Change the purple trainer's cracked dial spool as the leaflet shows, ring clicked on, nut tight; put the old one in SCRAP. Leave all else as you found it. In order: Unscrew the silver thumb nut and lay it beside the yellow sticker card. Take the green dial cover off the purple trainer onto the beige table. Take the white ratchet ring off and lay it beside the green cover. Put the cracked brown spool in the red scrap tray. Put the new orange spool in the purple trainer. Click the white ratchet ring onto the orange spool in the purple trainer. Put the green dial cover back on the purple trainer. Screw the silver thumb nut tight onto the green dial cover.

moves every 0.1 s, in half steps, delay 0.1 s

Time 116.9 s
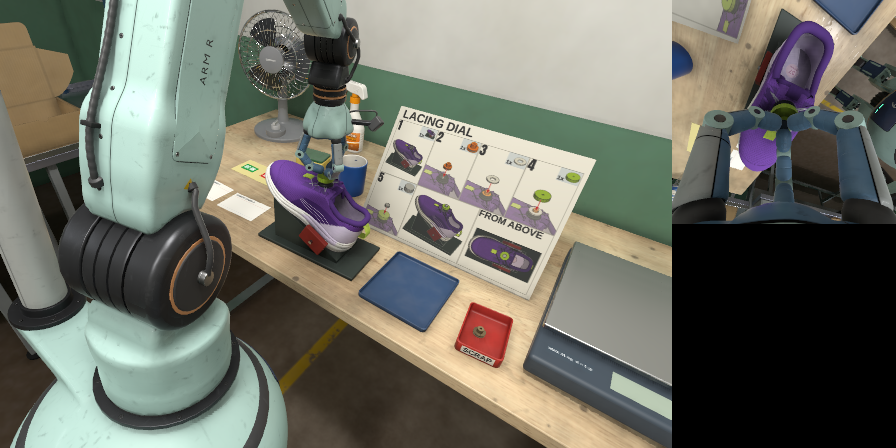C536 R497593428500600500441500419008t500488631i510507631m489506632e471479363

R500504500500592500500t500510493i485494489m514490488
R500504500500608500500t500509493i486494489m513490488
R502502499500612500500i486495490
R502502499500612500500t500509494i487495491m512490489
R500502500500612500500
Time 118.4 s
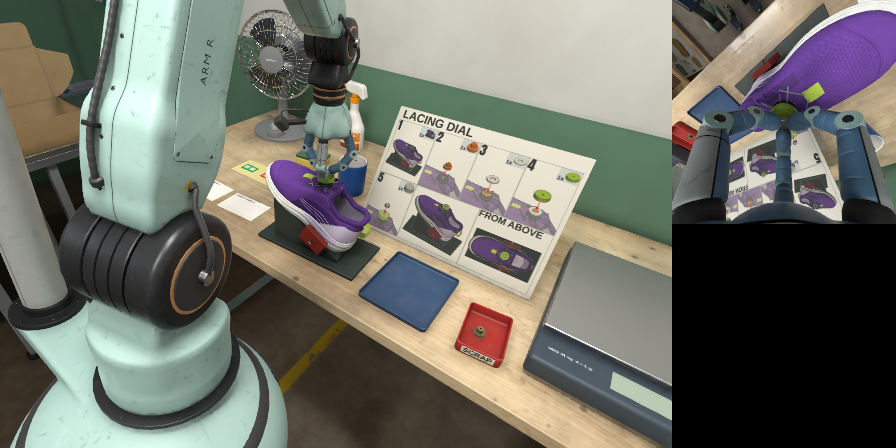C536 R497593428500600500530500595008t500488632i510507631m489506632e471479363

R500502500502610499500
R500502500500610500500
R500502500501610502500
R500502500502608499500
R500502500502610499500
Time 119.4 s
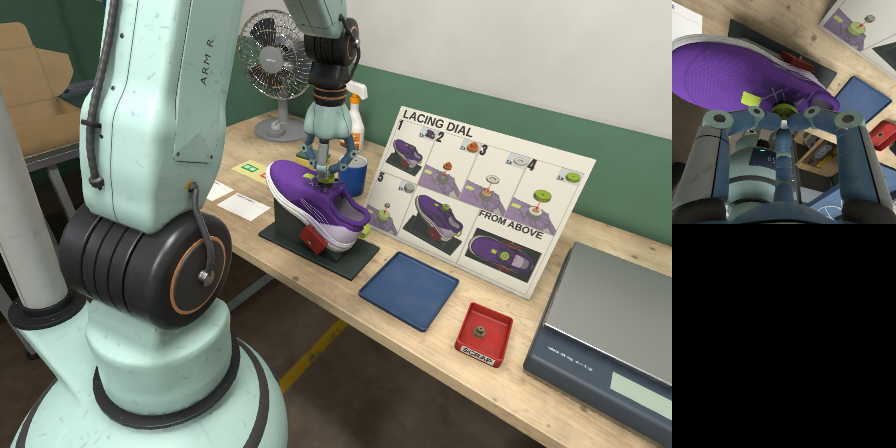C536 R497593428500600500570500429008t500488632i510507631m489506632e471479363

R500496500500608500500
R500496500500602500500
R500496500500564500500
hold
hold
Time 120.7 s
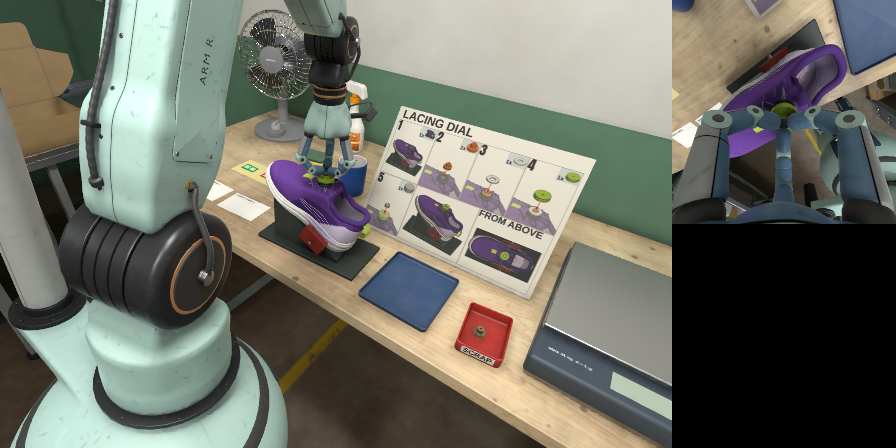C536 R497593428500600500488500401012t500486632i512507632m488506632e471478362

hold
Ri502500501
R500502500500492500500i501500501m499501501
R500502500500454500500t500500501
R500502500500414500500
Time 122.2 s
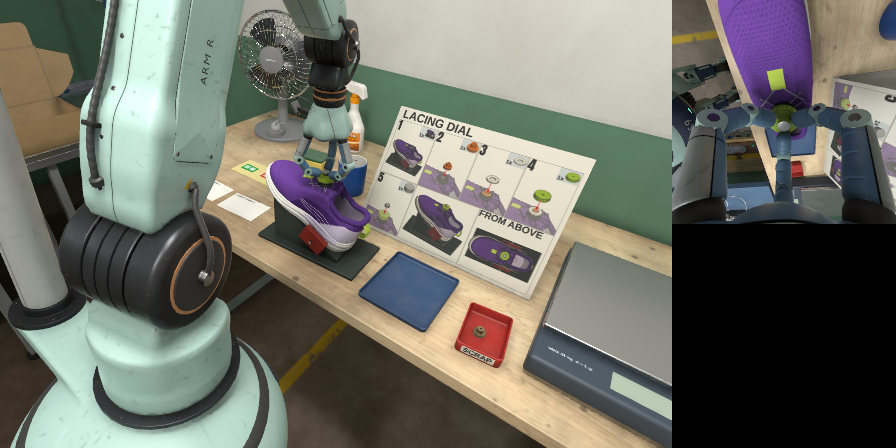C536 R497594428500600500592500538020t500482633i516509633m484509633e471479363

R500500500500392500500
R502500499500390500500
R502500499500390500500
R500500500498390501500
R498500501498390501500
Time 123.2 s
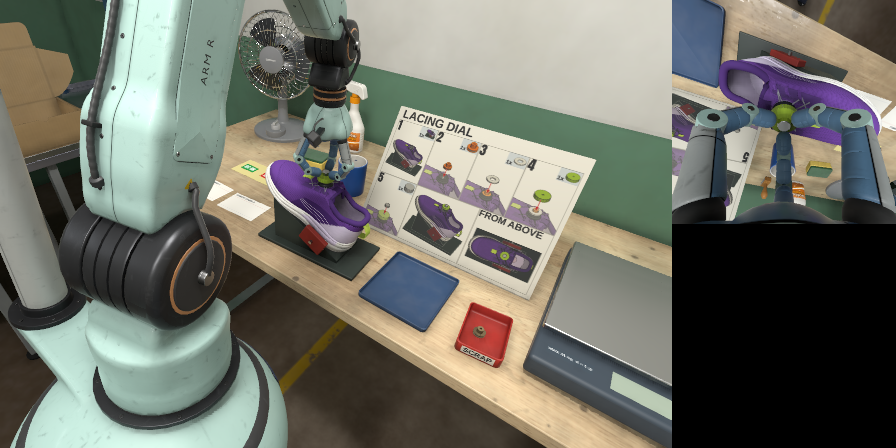C536 R497594428500600500423500564020t500482633i516509633m484509633e471479363

R500500500499392498500
R500500500499390498500
R500500500500390500500
R500500500500390500500
R500500500500390500500
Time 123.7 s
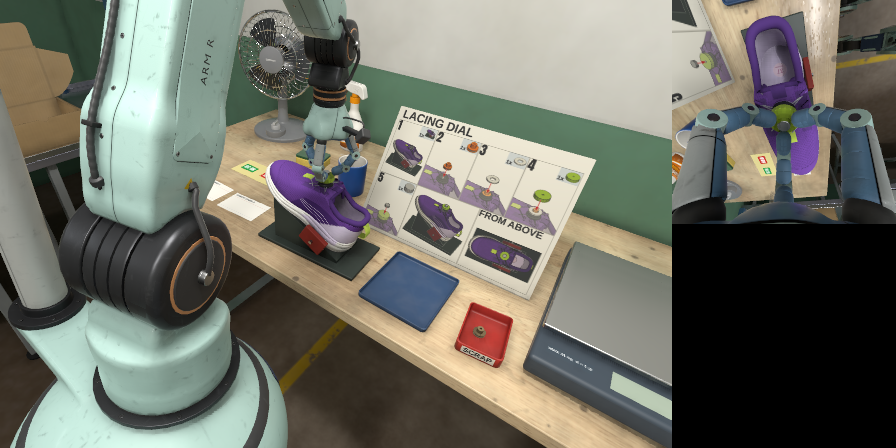C536 R497594428500600500406500467020t500482633i516509633m484509633e471479363

R500500500500398500500
R500500500500436500500
hold
R500500500500498500500
hold
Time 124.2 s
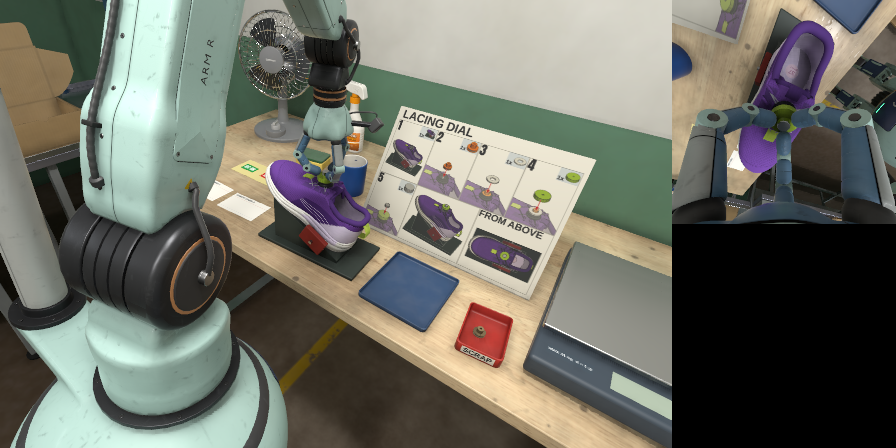C536 R497594428500600500440500420020t500482633i516509633m484509633e471479363

Rt500505500i496498500m505498500
hold
Rt500505500i495497500m505497500
Rt500505500i495497500m505497500
R500500500500508500500t500500499i499500499m501499499
R500500500500546500500t500503497i496498496m505497496
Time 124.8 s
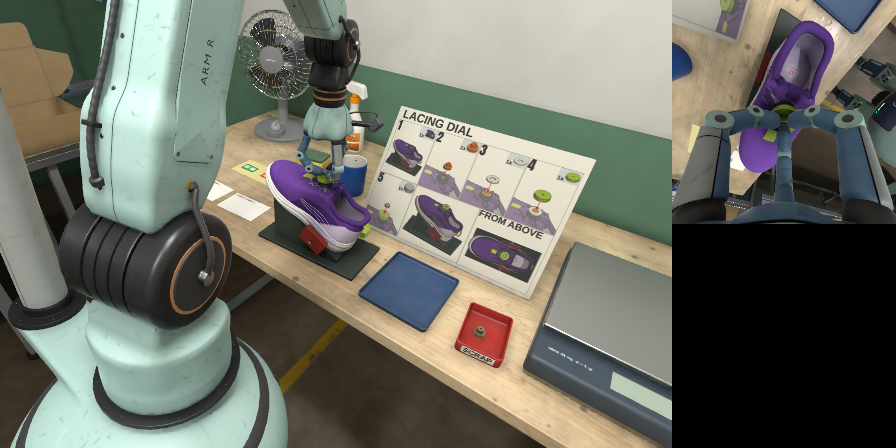C536 R497594428500600500439500420010t500487634i512507634m488507634e471479363

R500500500500586500500t500506495i491495493m509494492
R500500500500604500500t500508494i489494491m512493490
R500500500500610500500i490494493
R500500500500610500500m511493492
R500500500500610500500
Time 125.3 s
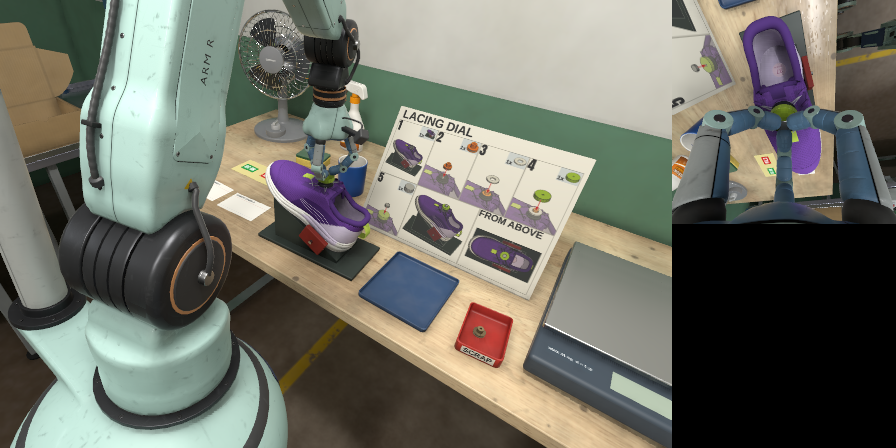C536 R497594428500600500400500492009t500488632i511506632m489507632e471479363

R500500500500608500500
R500500500500610500500
R500500500500608500500
R500500500500610500500
R502500499502610499500
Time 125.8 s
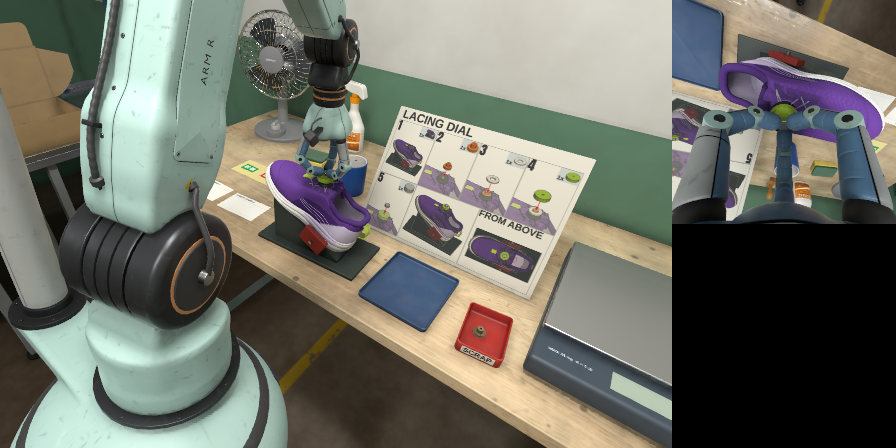C536 R497594428500600500442500581009t500488632i511506632m489507632e471479363

R502500499502608499500
R500500500500610500500
R500500500501608502500
R500500500501608502500
R500500500500608500500
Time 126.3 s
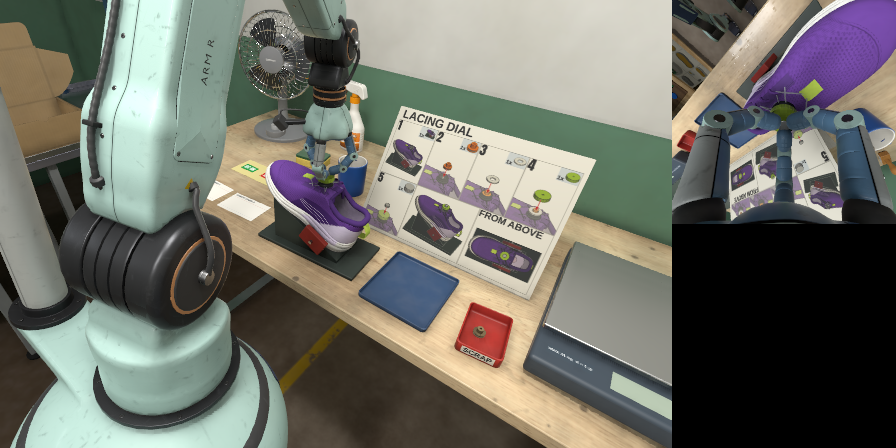C536 R497594428500600500539500592009t500487632i511506632m490507632e471479363

R500500500500610500500
R500500500502610499500
R500500500502610499500
R500500500500610500500
R500500500500610500500
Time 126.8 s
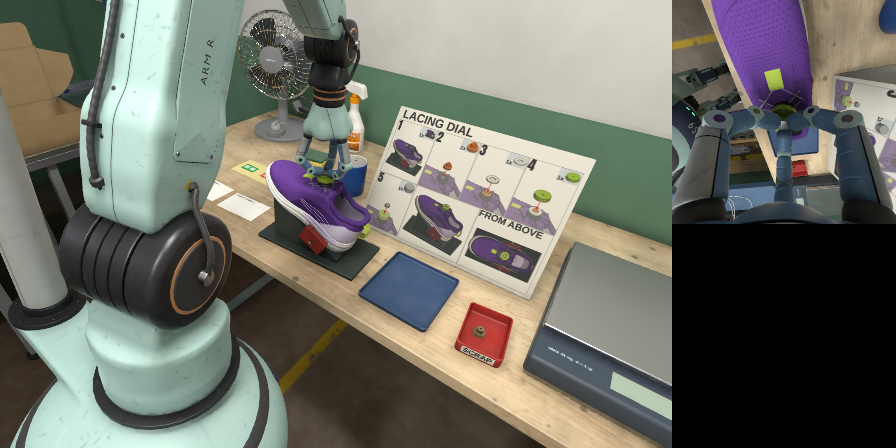C536 R497594428500600500599500514009t500487632i511506632m489506632e471479363

R500500500500610500500
R500500500500610500500
R500500500500610500500
R500500500502608499500
R500500500502608499500
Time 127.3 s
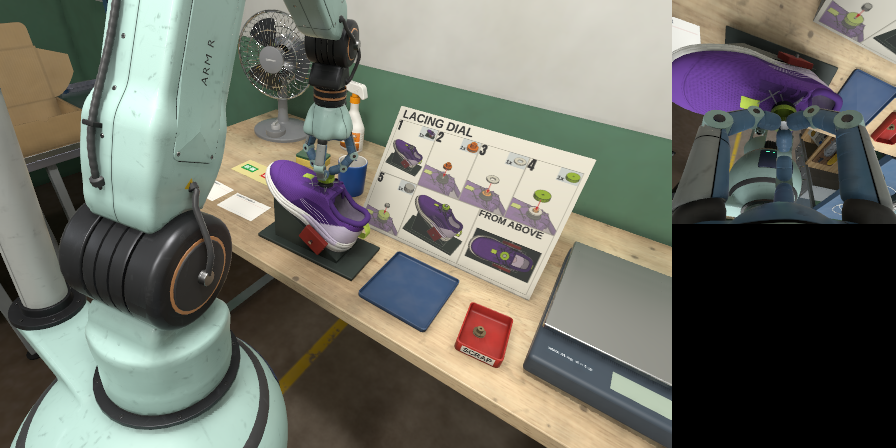C536 R497594428500600500563500422009t500487632i511506632m489506632e472479363

R500500500500608500500
R500500500500602500500
R500500500500564500500
hold
hold
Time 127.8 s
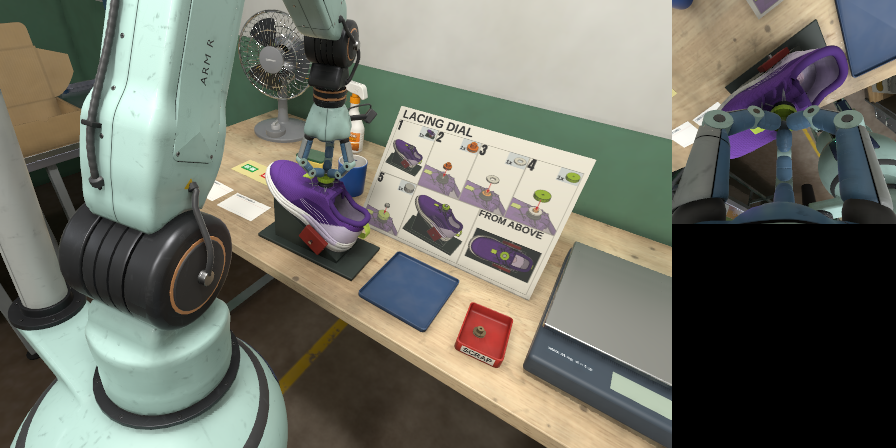C536 R497594428500600500488500401009t500487632i511506632m489506632e471479363

hold
Rt500504498i495497497m505496496
Rt500499500i499500500m501500500
Rt500498500i502501500m498501500
Rt500496500i504502500m496502500
Rt500496500
Ri503502500
Rm498501500
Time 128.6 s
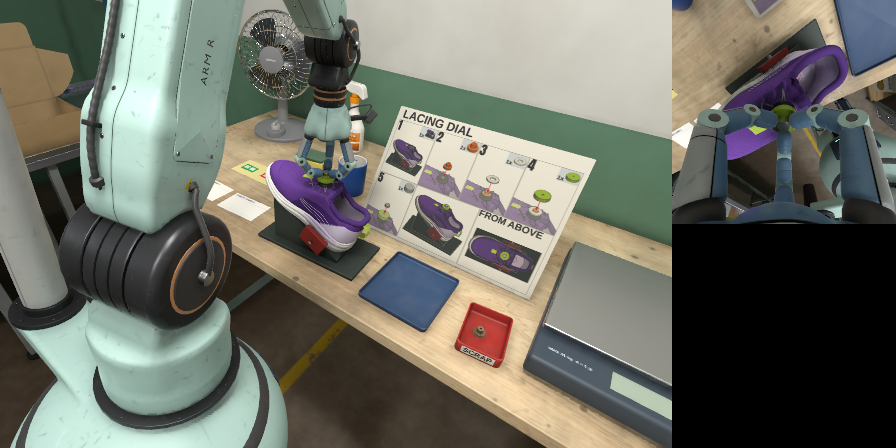C536 R497594428500600500489500401017t500483632i514508632m486508632e471479363

hold
R500500500500476500500
R500500500500432500500
R500500500500402500500
R500500500500392500500
R500500500500390500500
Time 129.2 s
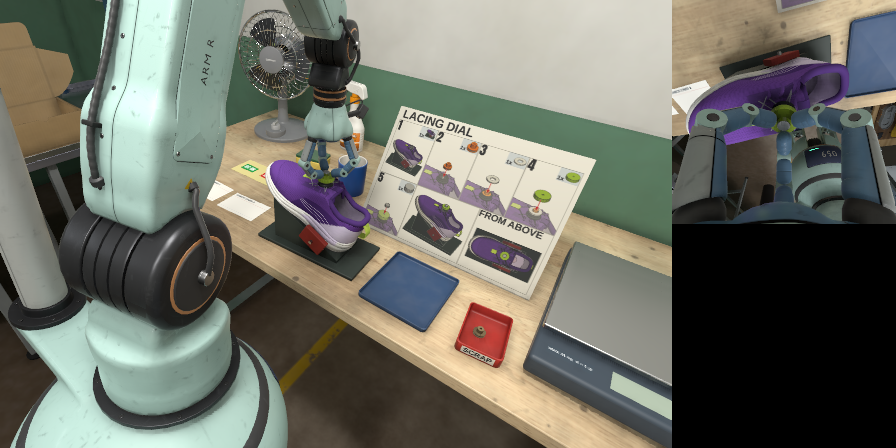C536 R497594428500600500531500405020t500482632i515509632m484509633e471479363

R500500500500390500500
R500500500500392500500
R500500500500390500500
R500500500500390500500
R500500500499392498500
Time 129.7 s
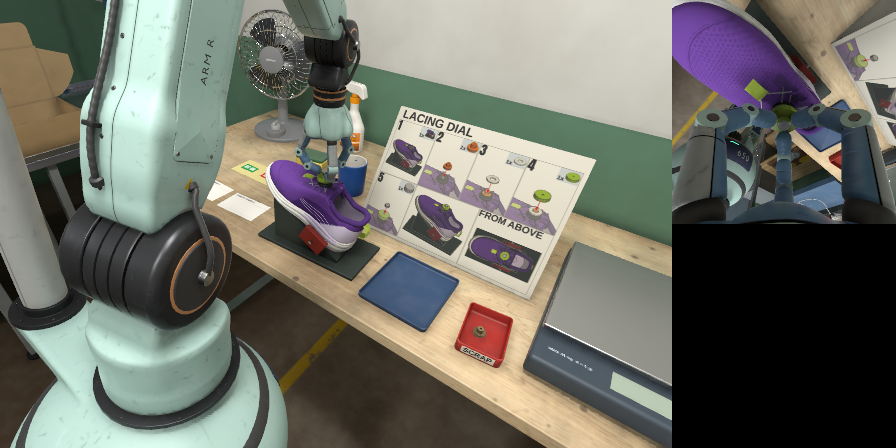C536 R497594428500600500598500478020t500482632i515509632m484509633e471479363

R500500500499392498500
R500500500498392501500
R500500500498390501500
R500500500500390500500
R500500500500390500500
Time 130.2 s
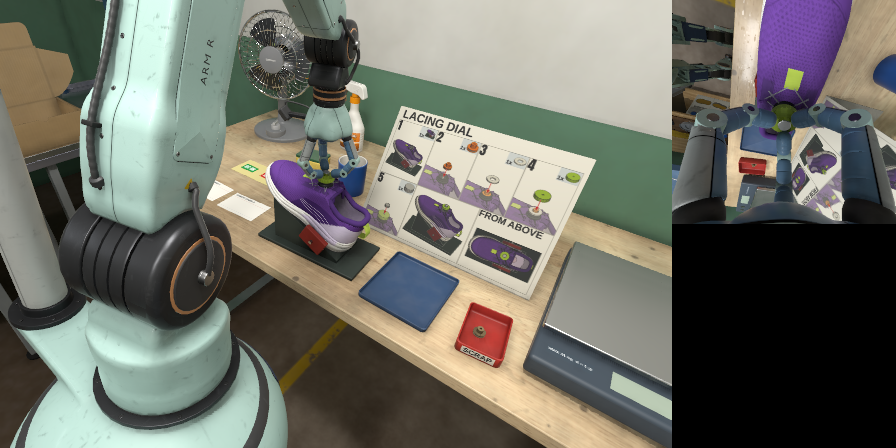C536 R497594428500600500570500572020t500482632i515509632m484509633e471479363

R500500500498390501500
R500500500498390501500
R501500502500392500500
R500500500500390500500
R500500500500390500500
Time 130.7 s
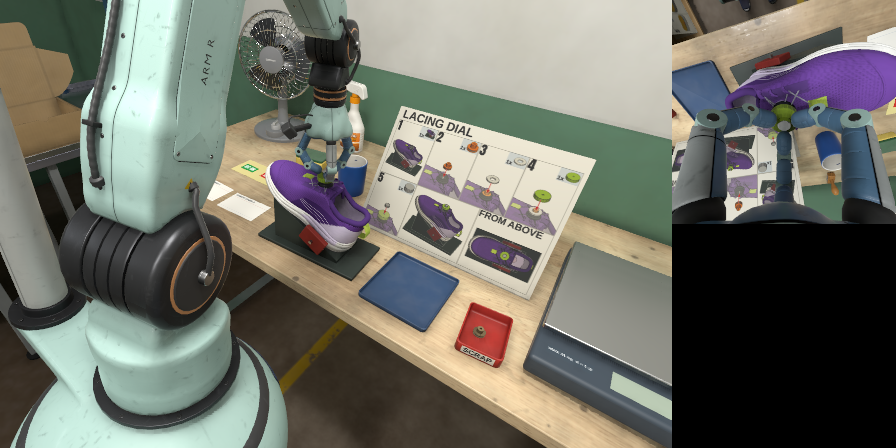C536 R497594428500600500474500597020t500482632i515509632m484509633e471479363

R500500500500392500500
R500500500500392500500
R500500500499388498500
R500500500499390498500
R500500500500392500500
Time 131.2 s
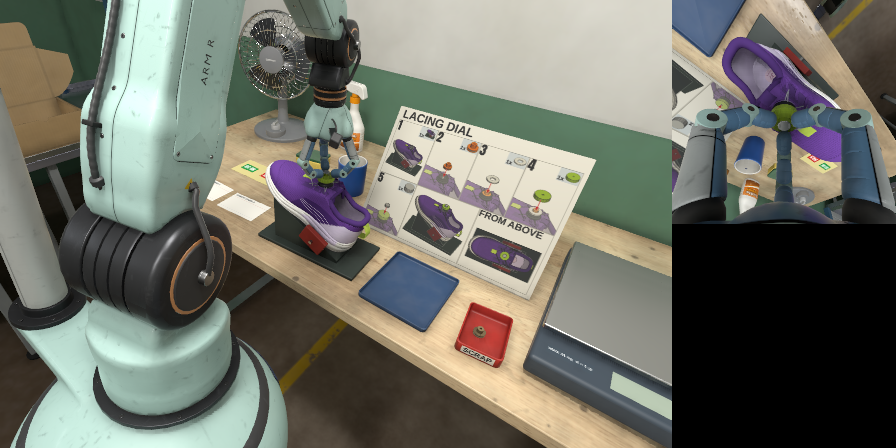C536 R497594428500600500404500527020t500482632i515509632m484509633e471479363

R500500500500390500500
R500500500500390500500
R500500500500390500500
R500500500500416500500
R500500500500460500500
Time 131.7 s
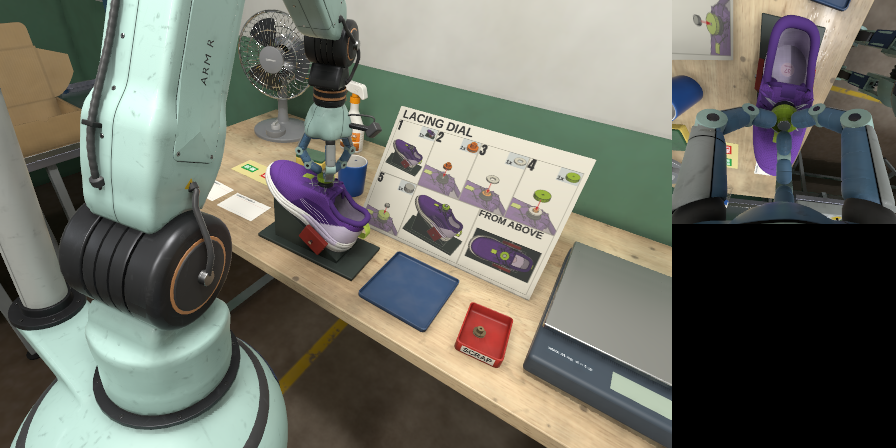C536 R497594428500600500427500432020t500482632i515509632m484509633e471479363

hold
hold
R500500500500500500500t500505500i496498500m504497500
hold
Rt500505500m504498500
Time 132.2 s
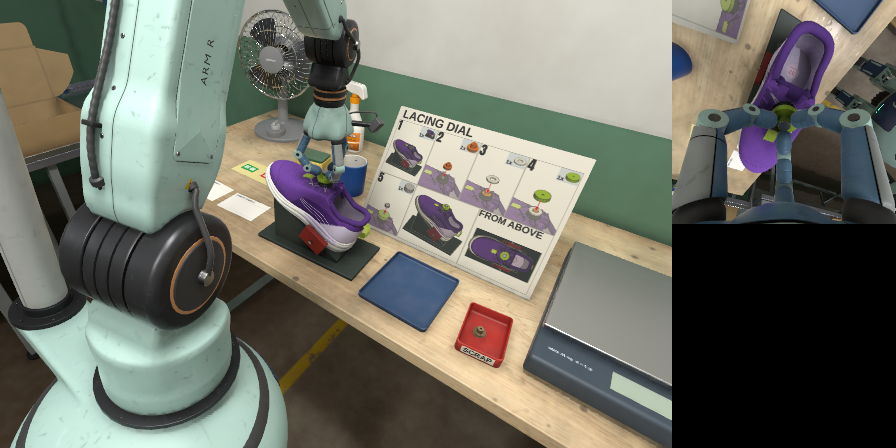C536 R497594428500600500440500420016t500484632i514508632m486508633e471479363

Rt500504500i496498500m505498500
R500500500500508500500t500499500i500500501m501500500
R500500500500546500500t500502498i496498497m505497496
R500502500500586500500t500505495i492495493m509495492
R500502500500604500500t500508495i489494491m511493491
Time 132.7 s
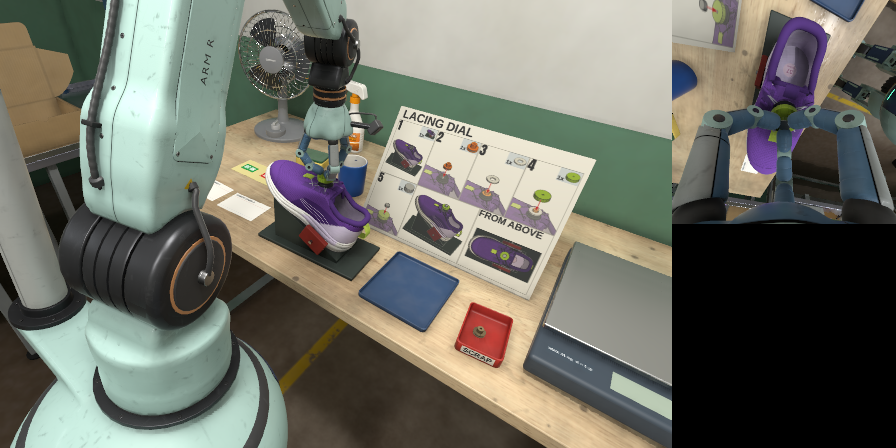C536 R497594428500600500424500436010t500487632i511506632m489507632e471479363

R500500500500610500500i490495493
R500500500500610500500
R500500500500610500500
R500500500500610500500
R500500500500612500500
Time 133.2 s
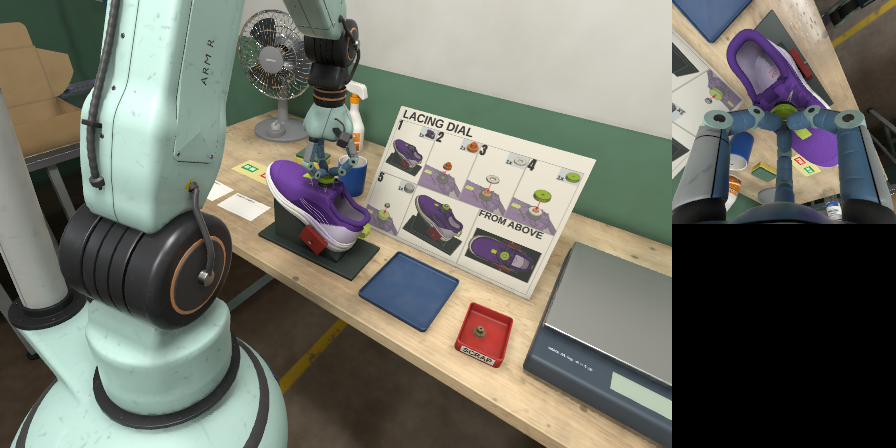C536 R497594428500600500405500531009t500488631i511506632m490507632e471479363

R500500500500612500500
R500500500502610499500
R500500500502608499500
R500500500500610500500
R500500500501608502500i489495493m509492493
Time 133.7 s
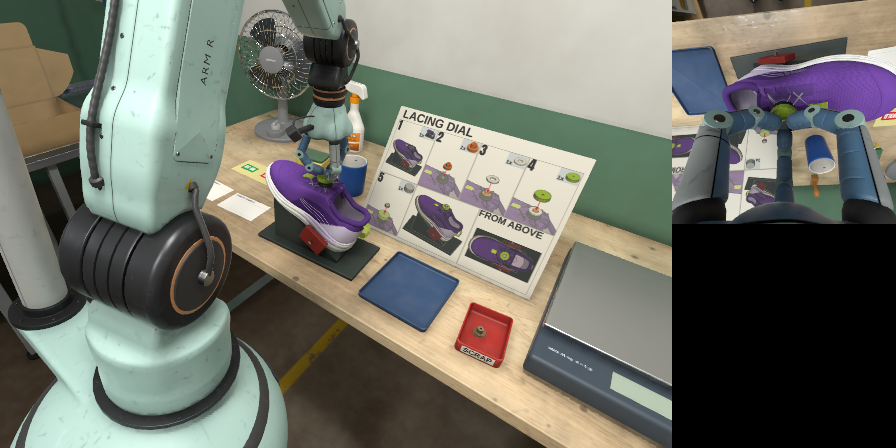C536 R497594428500600500478500598009t500488631i511506632m490507632e471479363

R500500500501610502500
R500500500500610500500
R500500500500610500500
R500502500502608499500
R500502500502610499500
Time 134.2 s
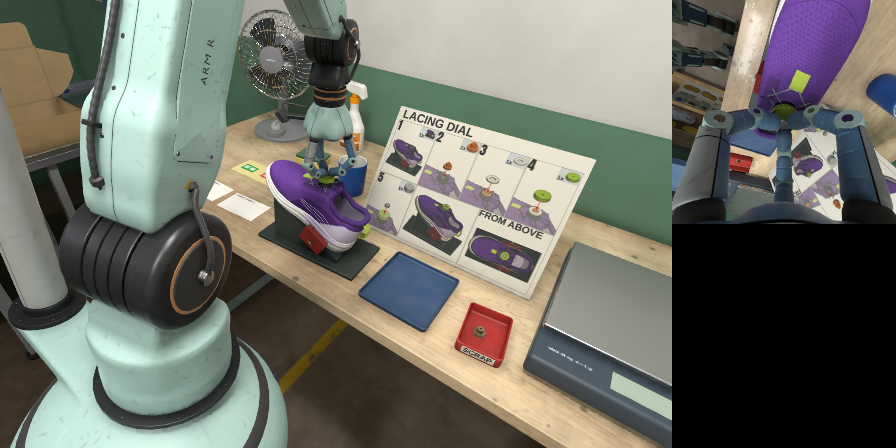C536 R497594428500600500573500569009t500488632i511506632m489506632e471479363

R500500500500608500500
R500500500500608500500
R500502500500608500500
R500502500500610500500
R500500500500610500500
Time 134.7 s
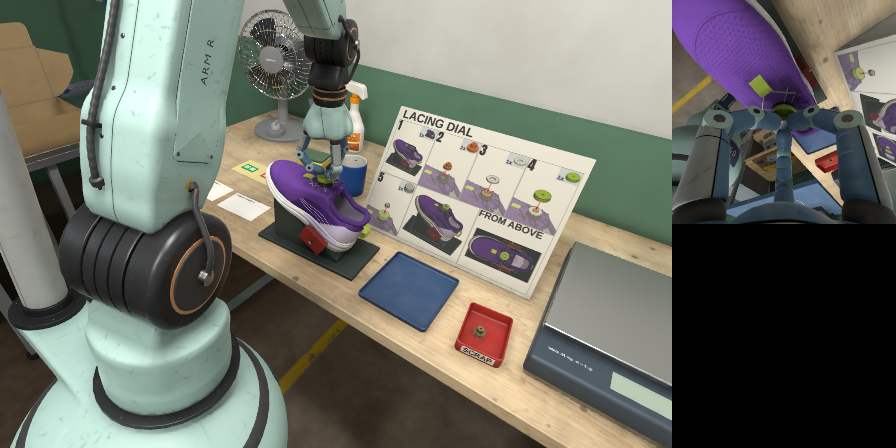C536 R497594428500600500596500474009t500488632i511506632m489506632e471479363

R500500500502610499500
R500500500502610499500i489495491m509492492
R500500500500608500500
R500500500500608500500
R500500500500600500500
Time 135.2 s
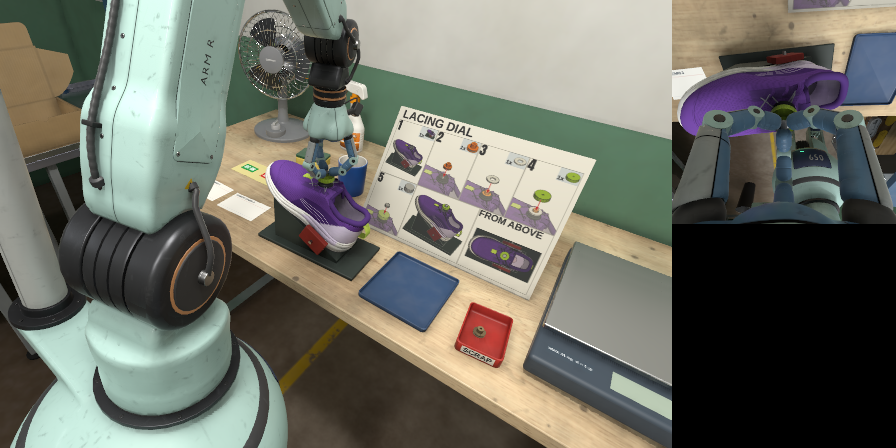C536 R497594428500600500527500404009t500488632i511506632m489506632e471479363

R500500500500564500500
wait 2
R500500500500500500500
Rt500505497i492496494m507494495
Rt500502499i497499498m502498498
Rt500499500i501501500m499500500
Rt500497500i503502500m497502500
Rt500495500i504502500m496503500
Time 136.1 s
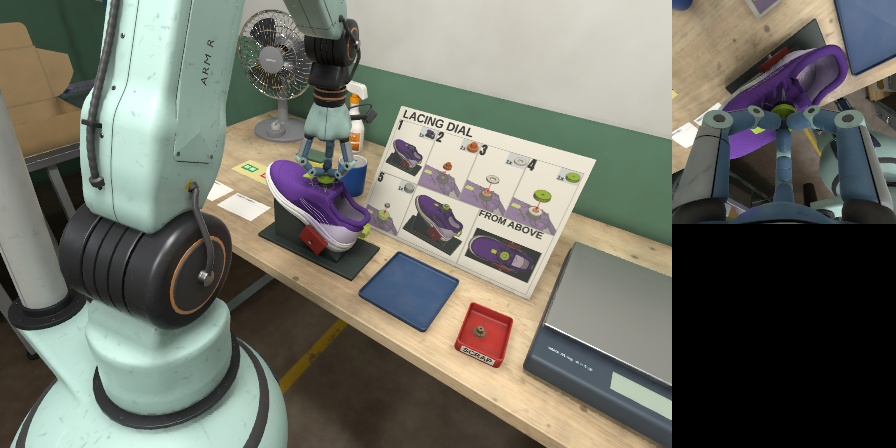C536 R497594428500600500489500401010t500487632i511506632m488506632e471479363

hold
Ri503501500m497502500
Ri502501500
R500500500500492500500
R500500500500456500500t500499501
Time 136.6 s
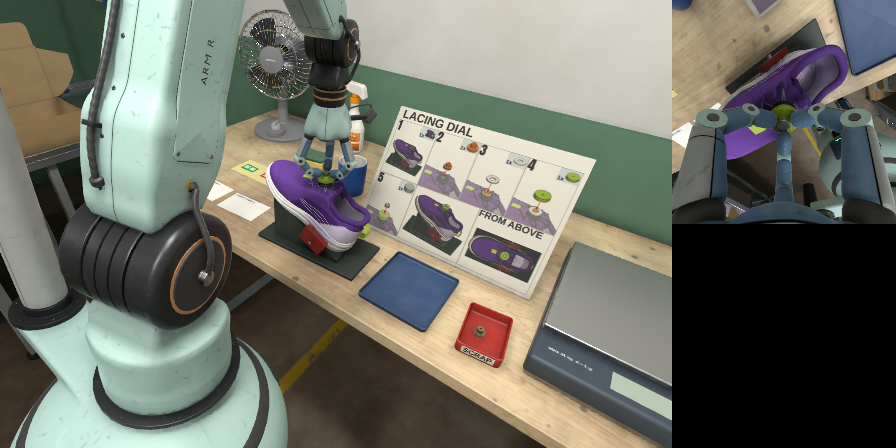C536 R497594428500600500489500401020t500482632i516508632m484509632e471479363

R500502500500416500500i500501501
R500502500500398500500
R500500500500394500500
R500500500500394500500
R500500500500392500500
